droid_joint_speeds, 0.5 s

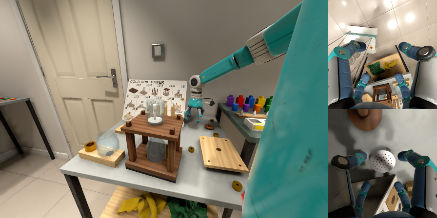R joints 40 86 -68 71 -78 60 114, 386 -645 60, 1 0 -100, 54 84 1, 74, tips 0 -44 123, 44 0 123, 0 44 123, -43 0 123. L joints 97 94 -66 131 -60 96 111, 307 320 378, 0 0 -100, 63 77 0, 77, tips 0 45 123, 45 0 123, 0 -46 123, -46 0 123. Torso joints 442. Base. Head -50 20. Camera 136 -71 335, 61 -72 -34, -77 -64 0

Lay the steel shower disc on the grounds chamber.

[-0.06, -0.14, -0.02, -0.14, -0.02, -0.10, -0.05, 0.41, 0.000, 0.000, 0.000, 0.000, 0.000, 0.000, 0.000, 0.000, 0.000, 0.000, 0.000, 0.000, 0.00, 0.00, 0.00, 0.00, 0.00, 0.00, 0.00, 0.38, 0.000, 0.000, 0.000, 0.000, 0.000, 0.000, 0.000, 0.000, 0.000, 0.000, 0.000, 0.000, 0.000, 0.000, 0.000, 0.000, 0.00, 0.00]
